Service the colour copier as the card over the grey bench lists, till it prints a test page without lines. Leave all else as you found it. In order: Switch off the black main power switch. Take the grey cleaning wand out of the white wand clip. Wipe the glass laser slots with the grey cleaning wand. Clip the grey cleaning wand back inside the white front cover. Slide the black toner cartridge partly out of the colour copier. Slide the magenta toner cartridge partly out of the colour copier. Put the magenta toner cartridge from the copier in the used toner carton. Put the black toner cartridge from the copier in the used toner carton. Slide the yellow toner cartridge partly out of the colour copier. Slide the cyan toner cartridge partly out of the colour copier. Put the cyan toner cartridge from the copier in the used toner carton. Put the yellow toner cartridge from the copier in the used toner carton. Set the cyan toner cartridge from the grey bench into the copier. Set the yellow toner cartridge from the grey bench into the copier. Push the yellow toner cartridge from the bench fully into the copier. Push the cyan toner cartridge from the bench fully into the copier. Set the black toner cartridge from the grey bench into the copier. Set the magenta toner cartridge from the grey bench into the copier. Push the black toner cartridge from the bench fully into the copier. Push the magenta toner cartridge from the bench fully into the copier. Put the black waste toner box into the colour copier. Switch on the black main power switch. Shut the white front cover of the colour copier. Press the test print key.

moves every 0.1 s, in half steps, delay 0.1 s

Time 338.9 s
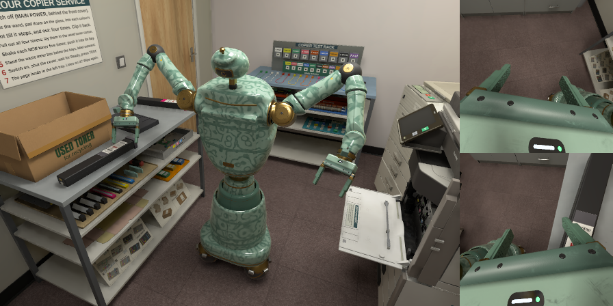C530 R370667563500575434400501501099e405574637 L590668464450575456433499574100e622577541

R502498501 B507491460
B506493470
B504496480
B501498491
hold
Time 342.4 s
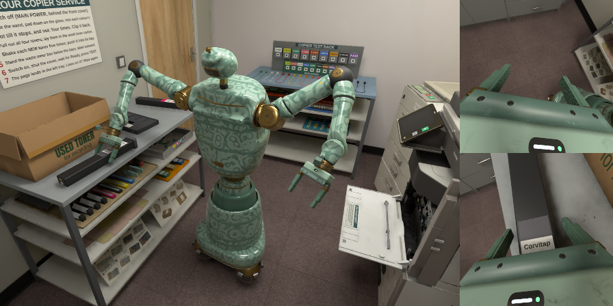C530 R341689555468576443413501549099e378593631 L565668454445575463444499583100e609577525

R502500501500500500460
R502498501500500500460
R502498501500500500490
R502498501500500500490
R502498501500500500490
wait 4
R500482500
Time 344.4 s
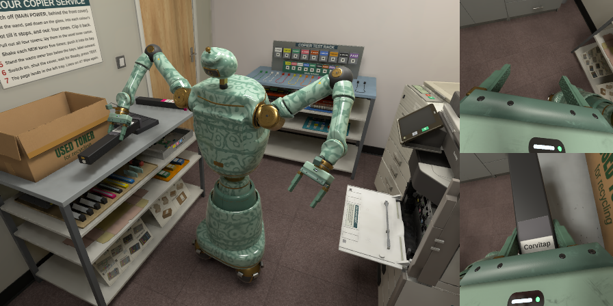C530 R356669575483575436403500526062e401576647 L565668454444575463444499583100e609577525

R535494547498486499500e535498524
R519496525e519500512
Re508502503
hold
R503496500
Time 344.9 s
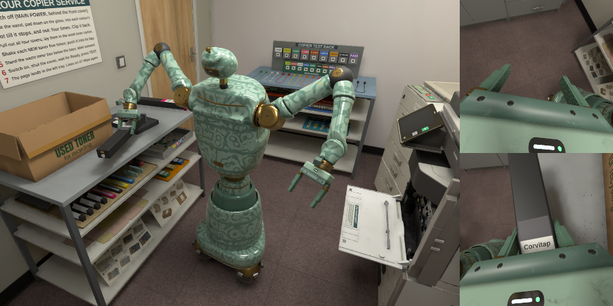C530 R364668586491575435401501515062e409575653 L565668454445575463444499583100e609577525

hold
B498500495
B494500486
B490500476
B486500467
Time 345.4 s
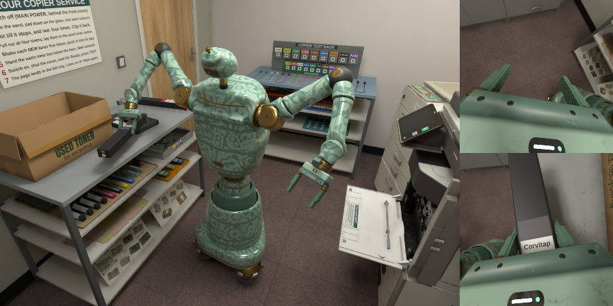C530 R364668589490575435401501517062e411575655 L563669453444575464445499584100e608577524

B482501458
B478501450
B475501444
B472501436
B470502430
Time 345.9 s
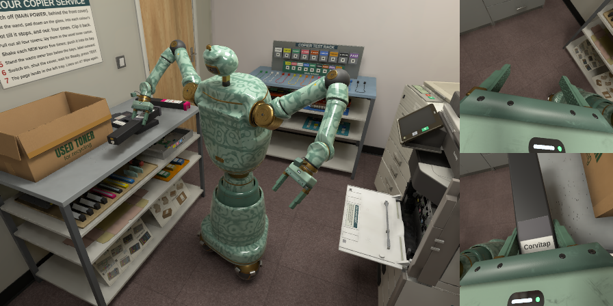C530 R373668622479575437406501533062e430575679 L546668454439575474460499592100e602577516

B469502426
B468502424
B466503422
B466503421
B466502421
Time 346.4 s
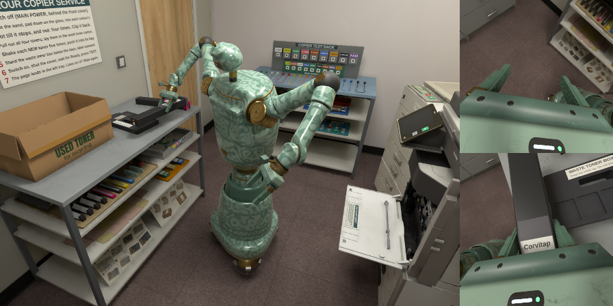C530 R399668672462575446419501558062e470575711 L518668462434575493488499599100e589577506

B467502422
B468502425
B470502430
B472502435
B474501440
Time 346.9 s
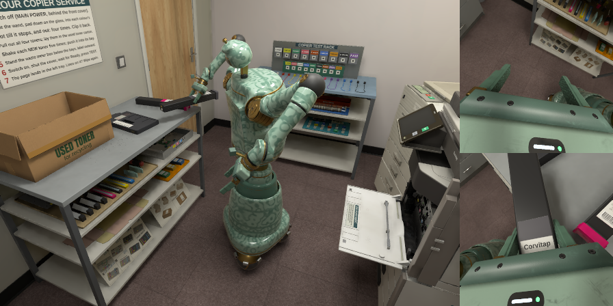C530 R440668713448575459439501579062e519575730 L493668479435575512517499599100e573577499

B477501447
B481501456
B485500464
B489500473
B492500482
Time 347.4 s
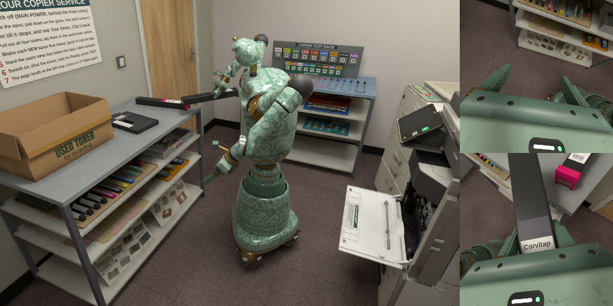C530 R472668733441575470455501589062e553575734 L480668492438575524535499594100e563577498

B496500492
B500499495
B504496490
B507492481
B509488472
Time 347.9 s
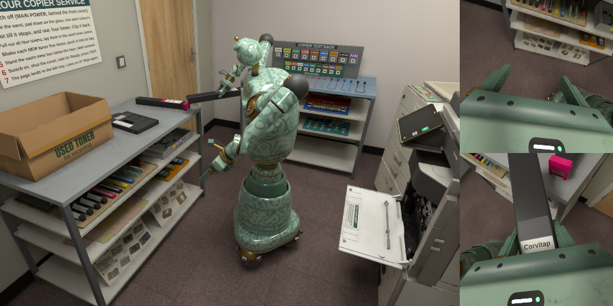C530 R479668737440575472459501591062e560575735 L476669497439575527539499592100e559577498

B511484463
B514481455
B516478448
B518474441
B520472436
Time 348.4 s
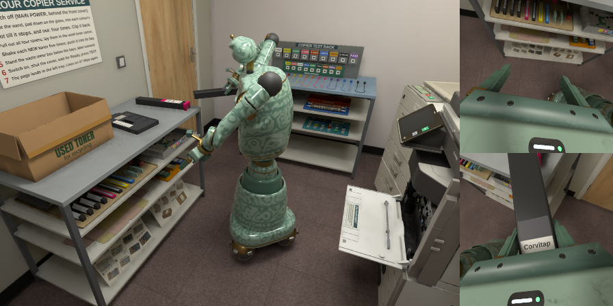C530 R492668758437575482474501596062e571575743 L452669520444575536553499585100e534577509

B522470430
B522468427
B523466424
B523465421
B524465419
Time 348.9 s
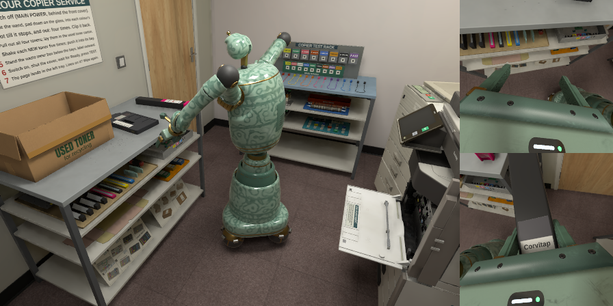C530 R521668788434575499500501600062e594575753 L419669570456575550574499568100e496577537

B524465420
B524465420
B523466422
B523467424
B522468427
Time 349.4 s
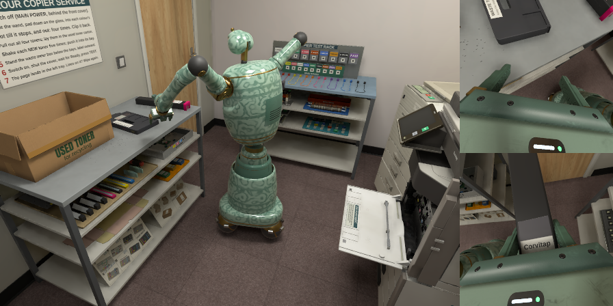C530 R563668812437575519530501595062e621575756 L400668634473575561591499542100e463577580

B520471433
B519473438
B517476445
B515479451
B513483458
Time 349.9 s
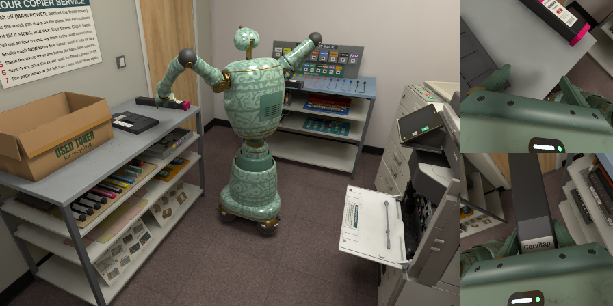C530 R601668821444575534553501585062e644575752 L399668690489575565598499518100e447577621

B511486467
B508489475
B505493484
B502497493
hold
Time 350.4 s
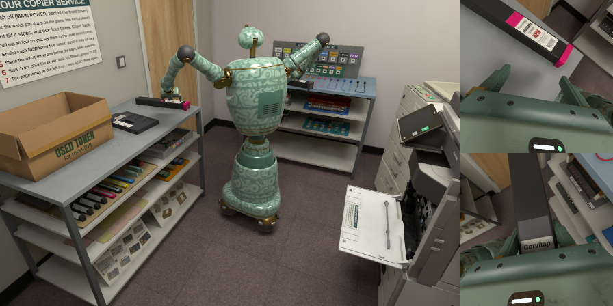C530 R620668822448575541563501578062e654575748 L404668715496575566600499507100e443577642

hold
hold
R501496498502500501500
hold
hold
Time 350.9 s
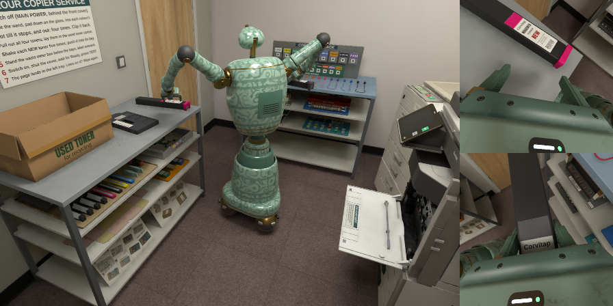C530 R620668822448575541563501578062e654575748 L404668715496575566600499507100e443577642

R500494500
hold
hold
L491494516500490500500
L483492532502480501500
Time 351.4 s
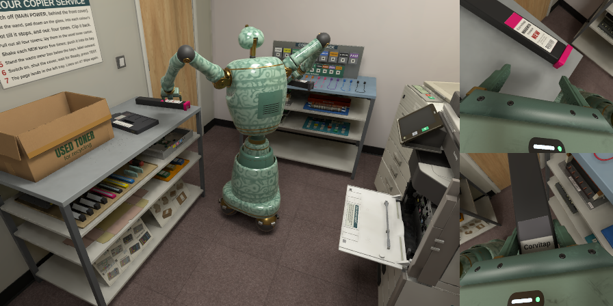C530 R620668822448575541563501578062e654575748 L404668715496575566600499507100e443577642

L477494540502472501500
L475500539502468501500
L473504535502466501500
L474506531502466501500
L474506528502466501500
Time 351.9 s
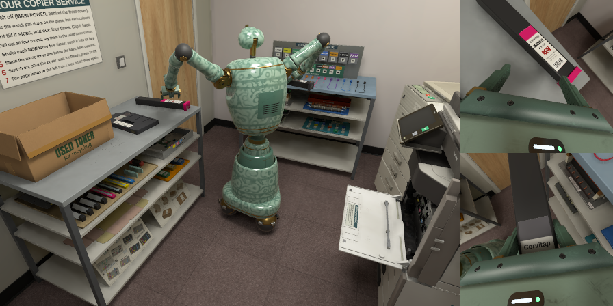C530 R620668822448575541563501578062e654575748 L398668725479574564595499532100e438576648

L475506529502466501500
L477508527502466501500
L477506527502466501500
L478504529502466501500
L478502529502466501500e469514537
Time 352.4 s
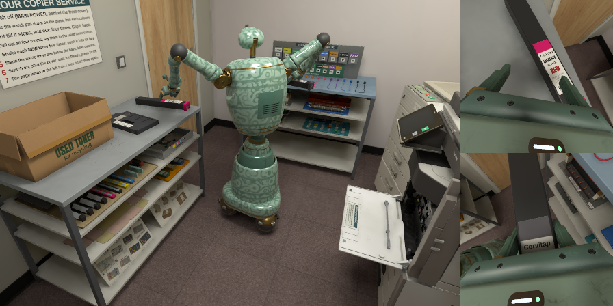C530 R620668822448575541563501578062e654575748 L391670733459574554579500561100e430577657

L477500530500466500500e470512543
L479498531500466500500
L482496534500466500500
L482492534498466499500
L482486537498466499500
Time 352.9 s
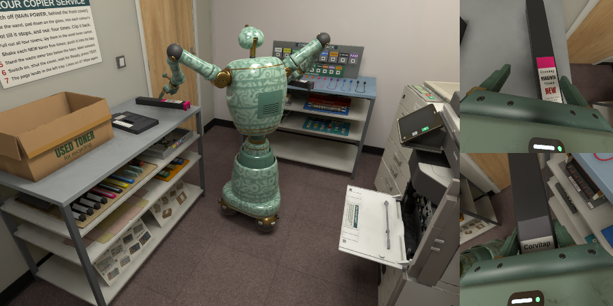C530 R620668822448575541563501578062e654575748 L385670742444574537555500583100e423579670

L484484541500468497500
L489486534500476497500e501488561
L495488524500482497500e501496538
L497492510e501500516
hold
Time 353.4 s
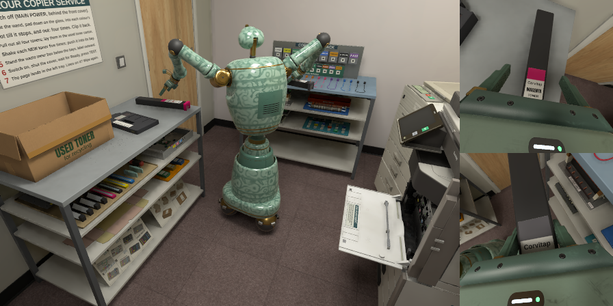C530 R620668822448575541563501578062e655575748 L382667752437575520531501595100e422576688

hold
hold
L493526502e475534496
L488552506e460560503
L482568507e465558516
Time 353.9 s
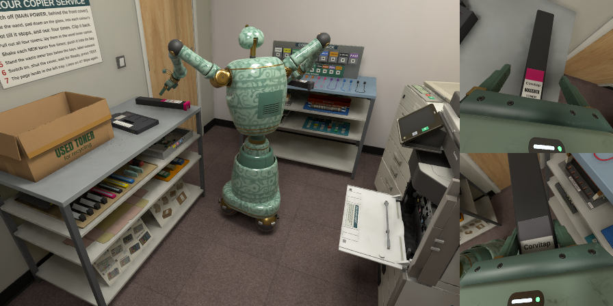C530 R620668822448575541563501578062e655575748 L381669753437575520531501595100e420579688

L484570508e472552527
L488564506
L492554501
L493540500
L496526499
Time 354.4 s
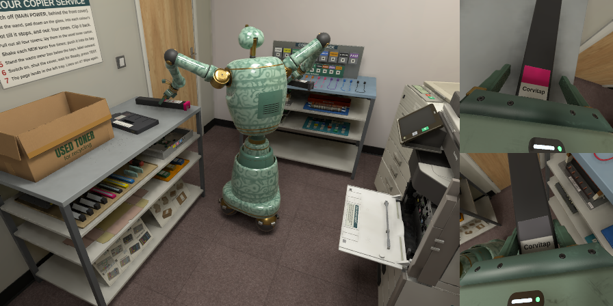C530 R620668822448575541563501578062e655575748 L377686754437575519530501595100e413592694

L498512499
hold
hold
L500498500500500500460
L500500500500500500460
L500500497500500500460
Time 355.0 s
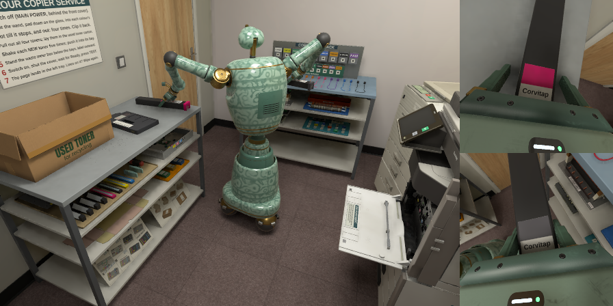C530 R620668822448575541563501578062e655575748 L377690754437575520531501595100e412594695

L500498497500500500460
L500498497500500500490
L501498498500500500490
L501498498500500500490
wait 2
L500484500
L500464500
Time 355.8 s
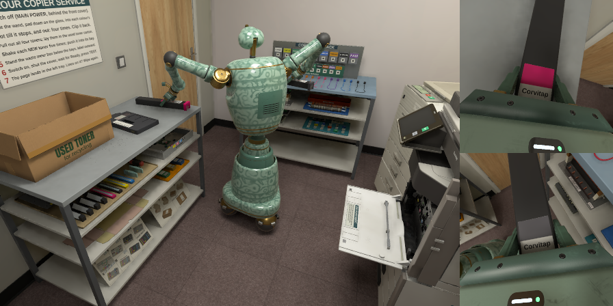C530 R620668822448575541563501578062e655575748 L377690754437575520531501595062e412594695

L500432500
L504412495
L513426480502510504500
L523460463501520506500
L531498453502526504500
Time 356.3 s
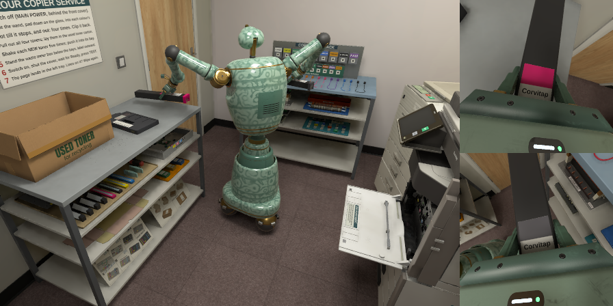C530 R620668822448575541563501578062e655575748 L378675753438576522534500594062e416584687

L535518451500530503500
L537520455502532501500
L533508460500532500500
L529500462500532500500
L526494462499530502500
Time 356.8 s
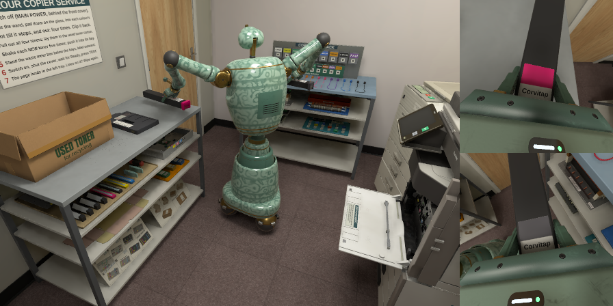C530 R620668822448575541563501578062e655575748 L387678741447574541561500579062e419588665

L523490463499530502500
L522486461500532500500
L523484460500530500500
L525484461500530500500
L523482463500532500500
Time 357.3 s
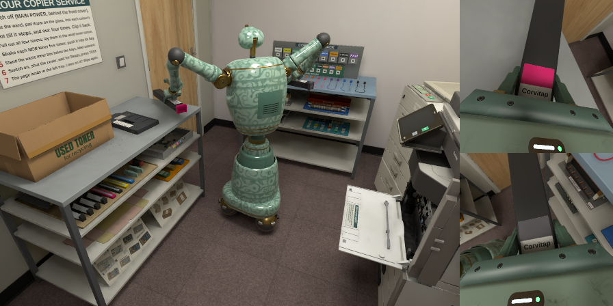C530 R620668822448575541563501578062e655575748 L394676732464575556584500555062e428581654

L522480461500532500500
L521478459502530501500
L521478459500530503500
L522478461499532502500
L521478463500530500500
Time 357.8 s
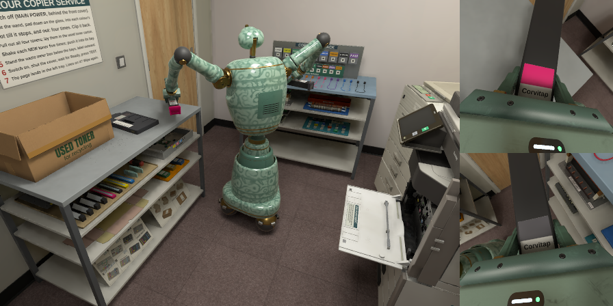C530 R620668822448575541563501578062e655575748 L401672721484575565597499525062e439579644

L516482469502522501500
L510484477502514501500
L504490488500506500500
L501494496
hold
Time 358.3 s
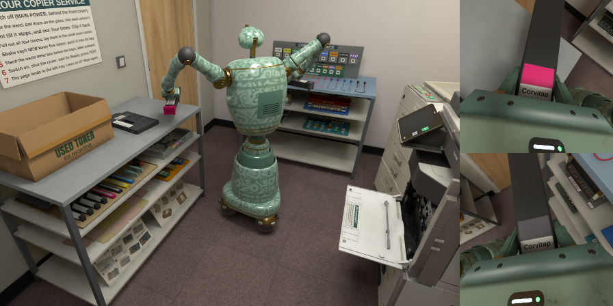C530 R620668822448575541563501578062e655575748 L405669714497575566600499505062e444578640

L498494499503500500500
hold
hold
L501496498
B499501496
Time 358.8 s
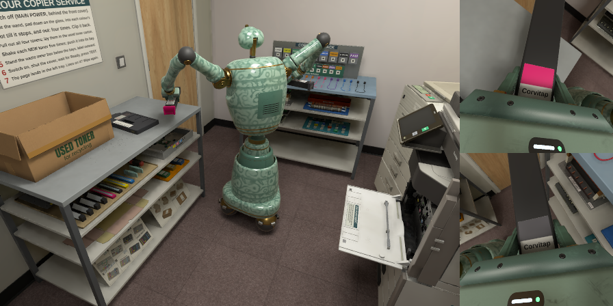C530 R620668822448575541563501578062e655575748 L405668714497575566600499505062e444578639

B496502490
B494502483
B492503476
B489505468
B486507462
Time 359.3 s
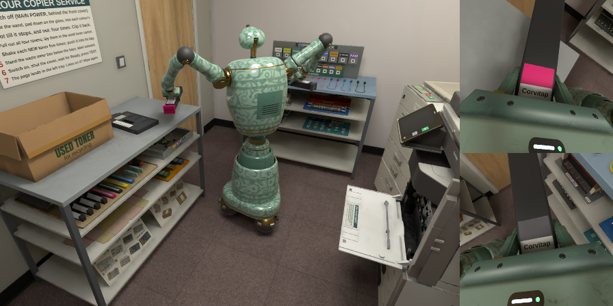C530 R626668816450575544567501575062e657575741 L406668719500575566600499501062e442578642

B484507456
B483508449
B481509444
B479510440
B477511435
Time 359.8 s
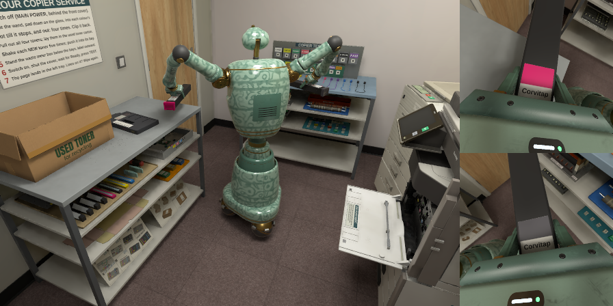C530 R646668790459575552579501562062e663575711 L412668734512575565599499483062e433578652

B476512429
L500496497 B475513426
B474514424
B473514421
B472514419
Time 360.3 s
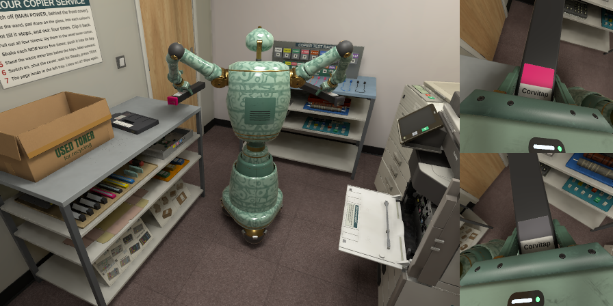C530 R666668746474575561592501538062e662575665 L426669754529575559590499457062e425578670

B472514417
B472514416
B471515416
B471515418
B473514420
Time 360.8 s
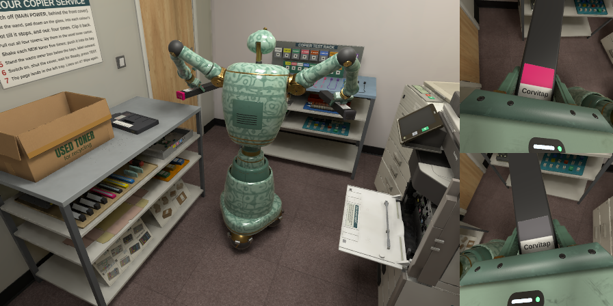C530 R675668689495575566600501507062e644575613 L449669773546575547572499431062e421578693

B474513422
B474513424
B474513426
B475512429
B477511434
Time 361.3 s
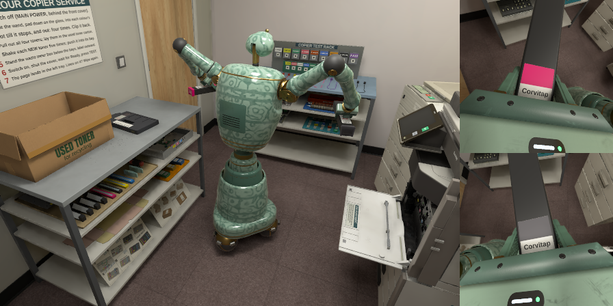C530 R665668636514575565597501477062e614575572 L475669782558575531549499413062e424578714

B479510439
B481510444
B483509449
L496496499501500498500 B485507455
B486506461
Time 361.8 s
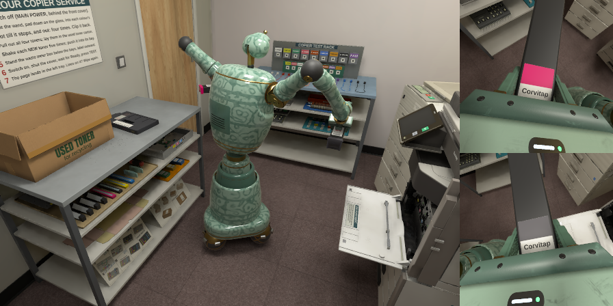C530 R648668599529575560590501456062e584575548 L495669784564575517527499404062e431578730

B488505468
B491504475
L500496500 B494503482
B497502490
B499500496
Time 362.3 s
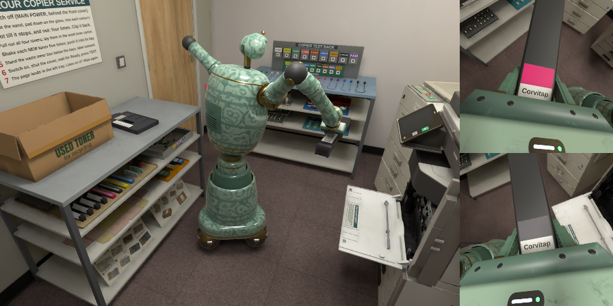C530 R636668581535575556584501446062e567575539 L506669783566575510516499401062e436578736

B502499496
B505498491
B509497484
B512495478
B515493473
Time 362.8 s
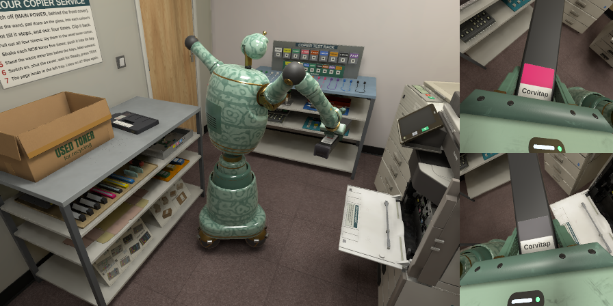C530 R636668578537575555582501443062e565575537 L512669784566575508513499401062e441578739

B518492467
B521491462
B524490457
B527489452
B529488447
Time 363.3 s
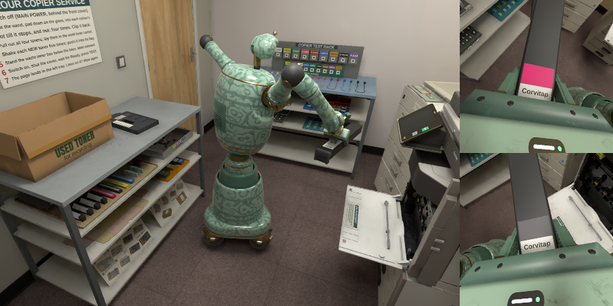C530 R638668562544575549574501433062e563575531 L543669783566575499500499400062e466578748

B530487445
B532486442
B534485439
B535484436
B535484436
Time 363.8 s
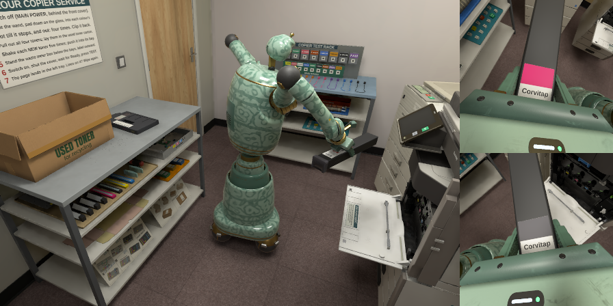C530 R637668537554575539558501418062e557575523 L592669773565575485478499402062e509578755

B535484436
B536484435
B536484435
B535484436
B534484437
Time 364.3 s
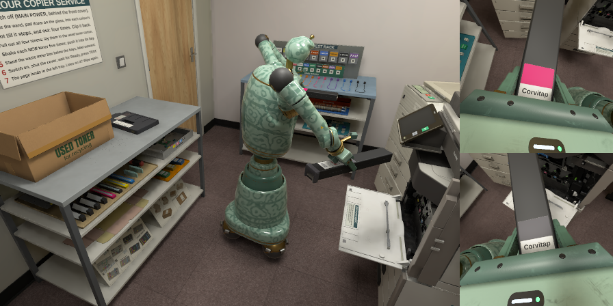C530 R630668509562575524536501407062e548575515 L644669749559575469455499411062e559578752

B533485440
B531487443
B529487446
B528488449
B526489454
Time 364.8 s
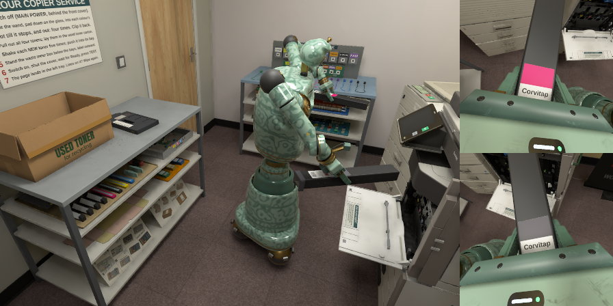C530 R616668486565575510514501401062e539575510 L684669716550575457436499423062e603578739

B523490459
B520492464
B517493469
B514494475
B510496481
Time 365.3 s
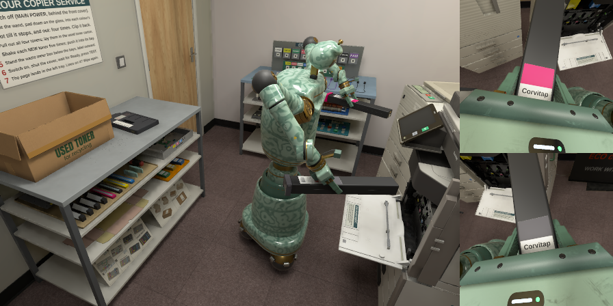C530 R605668472566575500499501400062e532575508 L707669689543575450425499434062e630578724

B507497486
B504498493
hold
hold
hold
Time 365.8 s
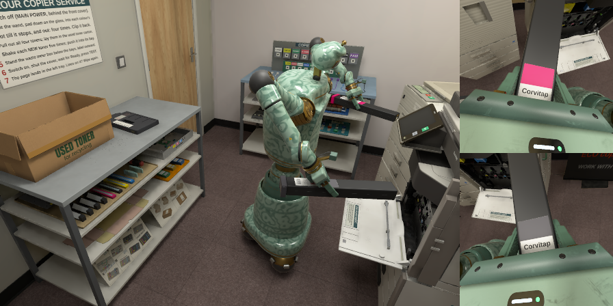C530 R601668468566575497494501400062e530575508 L712669681541575448422499437062e637578719

hold
hold
R507522510500502503500 L503524492505496504500
R519550522500502507500 L506556482510492507500
R532570527501504508500 L506582472512490511500
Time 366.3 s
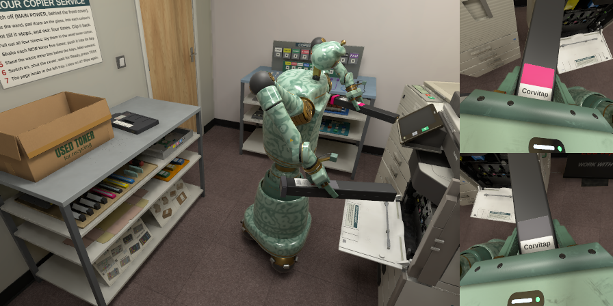C530 R602672470564576496493501400062e530576506 L713673680541577451424500435062e639578719

R541580531502506507500 L502596471513486512500
R545582534501508506500 L491598473512480511500
R545580534500510503500 L483598472507478508500
R546582535500510500500 L477600470501478506500
R549580535498510499500 L477596470499476502500
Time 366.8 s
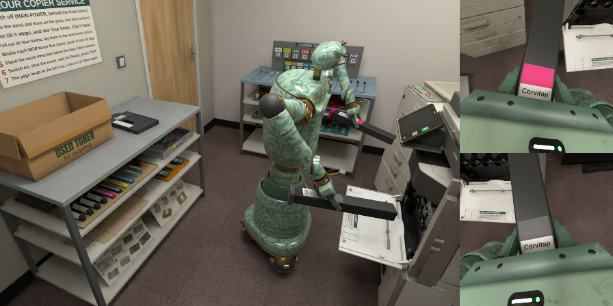C530 R614696478558581491484500401062e537591488 L712700672540586467437500422062e663588718

R551578536500512497500 L478594466495476496500
R549580538499512494500 L479594459493478490500
R548578539498512493500 L486590452492482484500
R547576541499514492500 L490582450491484483500
R547578543498514489500 L493564457489488484500
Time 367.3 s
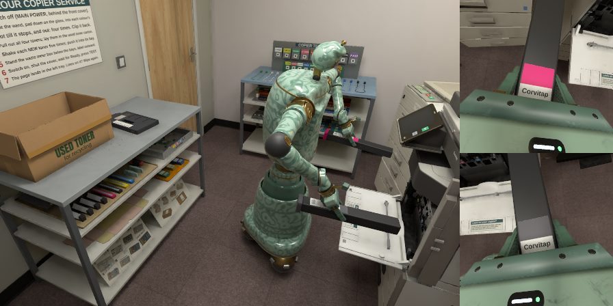C530 R627719487559579482471500404062e544624477 L707727662554580473455500411062e671624723

R545574544497514488500 L495542466492494487500
R532556537496512489500 L496518482498498493500
R521538529497508490500
R511516516
hold
